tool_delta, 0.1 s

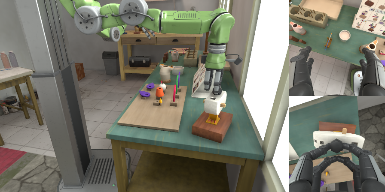R 263 307 718, 0 100 0, -47 0 -88, 24, tips 18 -20 146, 18 20 146, -18 5 141, -18 -5 141. L 45 190 1553, 57 82 1, 2 0 -100, 126, tips 18 74 147, 18 -74 147, -18 -74 147, -18 74 147. Base. Camera 490, -2 41 91, 100 4 0

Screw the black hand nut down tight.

R499498500501500511485t500525489i499465482m500482489r500518490 L500500500 B500500500
